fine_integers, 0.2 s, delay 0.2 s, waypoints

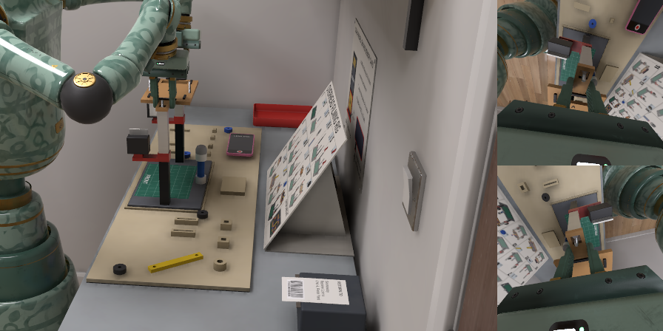R 419 -84 260, 0 20 -98, -100 0 0, 25. L 419 121 260, 1 -21 -98, 100 1 0, 25. Base. Camera 655 -1549 741, -3 92 -39, 100 5 4
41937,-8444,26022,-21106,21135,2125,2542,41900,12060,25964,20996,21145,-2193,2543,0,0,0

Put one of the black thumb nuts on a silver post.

41917,-8374,25874,-21100,21077,2177,4642,41876,12036,25817,21064,21280,-2121,4643,23,-68,-1
